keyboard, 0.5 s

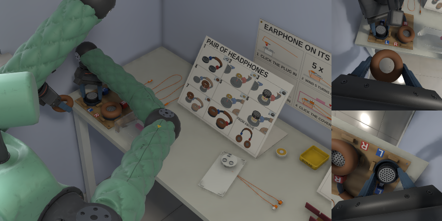R -295 1286 1534, 0 100 0, -99 0 17, 59. L -385 1212 1398, 44 82 37, 64 0 -77, 79. Camera 1324, 0 67 75, 100 -1 0

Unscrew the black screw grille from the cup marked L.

R> x19 L> x9
